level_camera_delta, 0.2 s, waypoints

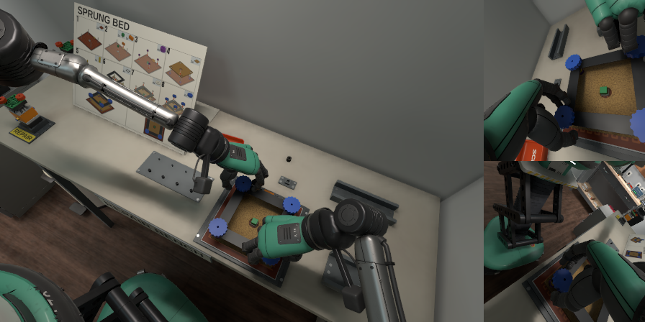R 83 543 129, 0 100 2, -100 0 3, 49, tips 15 15 124, 24 79 125, 6 79 125, -10 40 65, -21 39 59. L 23 547 298, -1 100 0, -99 -1 -13, 47, tips 15 -15 124, 26 -76 125, 7 -79 126, -10 -40 65, -21 -39 59. Base. Camera 603, 3 83 56, 100 -4 0

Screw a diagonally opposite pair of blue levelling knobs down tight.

R501502505498463500488t501510498i500495499m500496499r500501498l501501498 L503501506501462500485t501488499i498507499m499505498r500500498l500500498 B501500501
